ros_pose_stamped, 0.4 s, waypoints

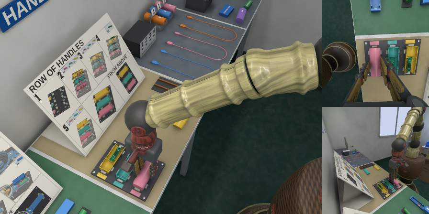R 649 26 47, -1 0 -100, 97 -25 -1, 34. Camera 536 403 864, 11 -61 -79, -98 -21 2
pose: {position: {x: 0.6494, y: 0.0264, z: 0.0473}, orientation: {x: -0.790, y: -0.613, z: 0.003, w: 0.001}}
gripper: {position: 0.0344}

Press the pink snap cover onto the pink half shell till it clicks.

pose: {position: {x: 0.6472, y: 0.0264, z: 0.0299}, orientation: {x: -0.791, y: -0.612, z: -0.002, w: 0.000}}
gripper: {position: 0.0287}
